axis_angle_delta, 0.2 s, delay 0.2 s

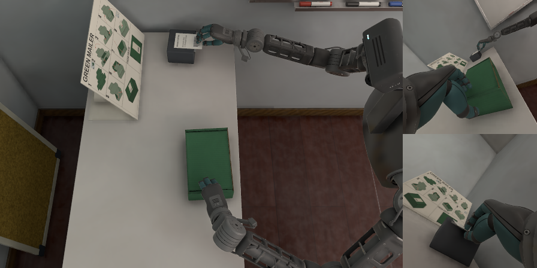R 622 -511 860, 81 -12 -57, 57 -8 82, 2, tips 15 37 124, 21 54 126, 4 55 125, -13 52 122. L 579 140 875, 12 -35 -93, -31 88 -36, 50, tips 15 -15 124, 21 -79 125, 4 -79 125, -13 -80 122. Base. Camera 615 545 2147, 0 -44 -90, -100 0 0

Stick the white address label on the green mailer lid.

right position: 0.0 0.0 -0.1; rotation: 0.47 0.88 0.07 0.2; gripper: 0.0; thumb: 0.1 1.3 -0.4; index: 0.0 -0.8 -0.4; middle: 0.0 -0.4 -0.2; ring: 0.0 -0.4 -0.2
left position: 0.0 0.0 0.0; gripper: 4.9; thumb: 0.0 0.0 0.0; index: 0.0 0.0 0.0; ring: 0.0 0.0 0.0
